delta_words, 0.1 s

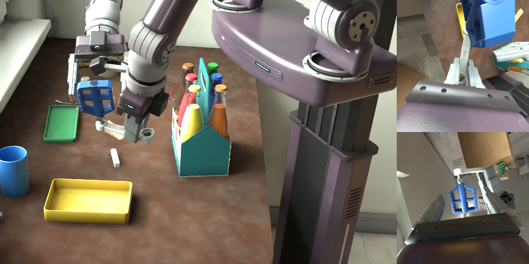R -158 593 1115, 6 49 -87, 100 -10 1, 90. L -85 645 1065, -15 95 28, 41 -20 89, 19. Base. Camera 951, 3 52 86, 100 -6 0

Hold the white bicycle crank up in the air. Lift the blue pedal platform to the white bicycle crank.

R left 2 up 13 away 28 tipaway 0 L up 1 away 1 tipaway 0 close 19 B500500500
